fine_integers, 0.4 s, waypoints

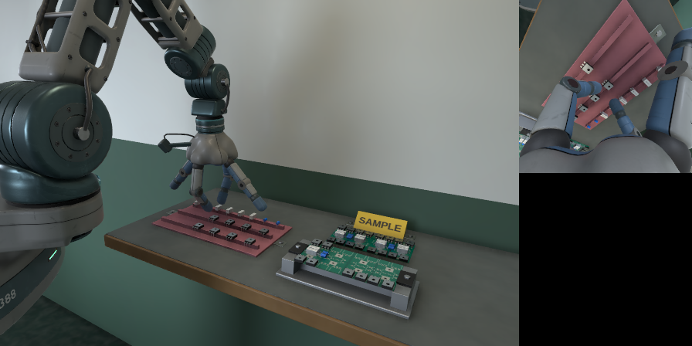R 406 349 62, 4 5 -100, 58 81 7, 26, tips 0 -23 157, 124 0 139, 0 23 157, -124 0 138. Base. Camera 455 -417 341, 6 96 -27, 100 -6 3
40622,34887,6156,9517,29647,947,2632,0,-2265,15734,12362,0,13852,0,2267,15749,-12390,0,13826,0,0,0

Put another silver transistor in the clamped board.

40380,35155,4923,9095,29797,1103,2622,0,-2168,15682,12368,0,13803,0,2200,15747,-12396,0,13842,28,0,1
